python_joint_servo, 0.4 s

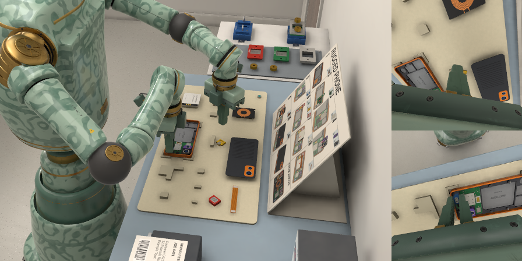R joints 66 34 -75 120 108 -123 124, 374 -112 36, 0 0 -100, 0 100 0, 11. L joints 71 4 -65 75 104 -129 -16, 509 -3 61, 0 0 -100, 82 -57 0, 0. Torso joints 329. Base. Camera 612 -1141 924, -12 77 -62, 99 16 0
right.servo_j([1.145, 0.586, -1.317, 2.098, 1.888, -2.150, 2.160])
right.gripper.move(0.011)
left.servo_j([1.240, 0.066, -1.140, 1.309, 1.823, -2.253, -0.288])
left.gripper.move(0.000)
torso.move(0.329)
base.move(0.000, 0.000, 0.000)

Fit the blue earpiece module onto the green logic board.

right.servo_j([1.128, 0.585, -1.317, 2.089, 1.864, -2.140, 2.152])
right.gripper.move(0.026)
